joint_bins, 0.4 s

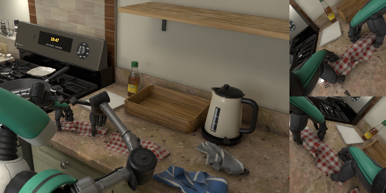R joints 112 26 -73 95 -102 74 -145, 574 53 929, -5 9 -99, 80 61 1, 63, tips 15 9 124, 21 87 125, 4 87 124, -13 85 122, -28 87 110. L joints 121 65 -79 126 74 -86 70, 521 181 930, 2 -9 -100, -99 -12 -1, 64, tips 15 -13 126, 21 -88 127, 4 -96 125, -13 -95 122, -27 -92 108. Torso joints 101. Base. Camera -308 -752 1638, 77 48 -42, 54 -84 4

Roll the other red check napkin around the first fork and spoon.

128 128 128 128 128 128 128 192 128 127 128 128 128 128 128 129 128 128 129 128 128 129 128 128 128 128 128 128 128 128 162 127 132 128 128 129 127 128 132 128 128 135 128 128 134 129 128 128 128 128
